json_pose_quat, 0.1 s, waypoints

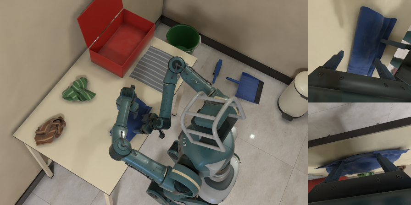R 401 -19 17, 65 1 -76, -2 100 0, 96. L 480 -16 81, 1 0 -100, -100 0 -1, 92. Base. Camera 43 686 1758, 18 -44 -88, -87 -50 7
{"right": {"position": [0.401, -0.019, 0.017], "rotation": [0.347, -0.009, 0.938, 0.003], "gripper": 0.096}, "left": {"position": [0.480, -0.016, 0.081], "rotation": [0.005, -0.706, 0.708, -0.005], "gripper": 0.092}, "base": [0.000, 0.000, 0.000]}

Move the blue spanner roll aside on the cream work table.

{"right": {"position": [0.391, -0.019, 0.013], "rotation": [0.342, -0.012, 0.940, -0.001]}, "left": {"position": [0.481, -0.016, 0.081], "rotation": [0.002, -0.706, 0.708, -0.004]}}
